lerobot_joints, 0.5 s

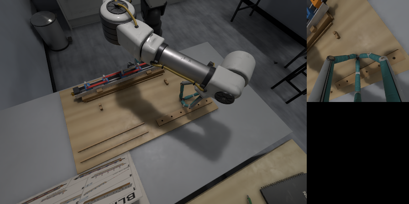R joints 93 22 -92 57 -87 105 -169, 605 -132 27, -33 -15 -93, 85 38 -36, 14, tips 0 -13 200, 12 6 200, -12 6 200. Torso joints 250. Base. Camera 851 -419 607, -43 23 -87, 43 90 3
{"j1.pos": 93.4, "j2.pos": 22.4, "j3.pos": -92.3, "j4.pos": 57.4, "j5.pos": -87.4, "j6.pos": 105.3, "j7.pos": -168.6, "grip.pos": 8, "thumb_x.pos": 0.0, "thumb_y.pos": -13.3, "thumb_z.pos": 200.1, "index_x.pos": 11.7, "index_y.pos": 6.0, "index_z.pos": 199.8, "middle_x.pos": -12.0, "middle_y.pos": 6.3, "middle_z.pos": 199.7, "t1.pos": 250.2, "forward.pos": 0.0, "left.pos": 0.0, "turn_left.pos": 0.0}

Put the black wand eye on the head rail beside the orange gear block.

{"j1.pos": 93.4, "j2.pos": 22.4, "j3.pos": -92.3, "j4.pos": 57.3, "j5.pos": -87.4, "j6.pos": 105.4, "j7.pos": -168.7, "grip.pos": 0, "thumb_x.pos": 0.0, "thumb_y.pos": -4.5, "thumb_z.pos": 197.1, "index_x.pos": 0.8, "index_y.pos": 0.7, "index_z.pos": 196.1, "middle_x.pos": -1.2, "middle_y.pos": 1.0, "middle_z.pos": 196.2, "t1.pos": 250.0, "forward.pos": -0.1, "left.pos": -0.1, "turn_left.pos": 0.0}
